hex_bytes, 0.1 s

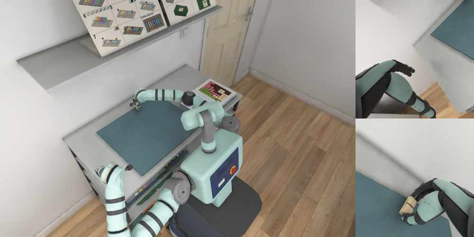R -245 1092 1102, 0 100 0, -46 0 89, 40, tips 12 13 105, 18 65 105, 3 65 106. L -286 938 475, 0 100 0, 79 0 -61, 81, tips 13 10 103, 18 -89 104, 3 -90 105. Base. Camera 1134, 2 74 67, 100 -3 0

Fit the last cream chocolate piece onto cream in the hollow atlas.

7387BF74C8007FE7D5B158008008008008008008008008007FA7FE803800800800000800800800800800800800800800800800800
